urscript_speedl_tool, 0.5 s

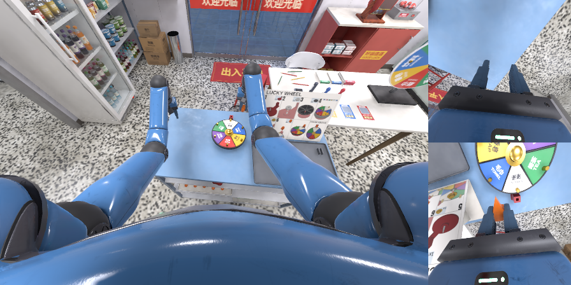R 170 619 593, 0 100 -1, -99 0 16, 21. L -244 645 547, 0 100 0, -97 0 -26, 44. Base. Camera 809, 0 87 50, 100 0 0

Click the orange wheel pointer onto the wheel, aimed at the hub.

speedl(in_tool([-0.061, 0.109, -0.014, 0.00, 0.00, 0.03]), a=5) # right
rq_move(251) # right
speedl(in_tool([0.000, 0.000, 0.000, 0.00, 0.00, 0.00]), a=5) # left
rq_move(135) # left
set_base([0.000, 0.000, 0.000])
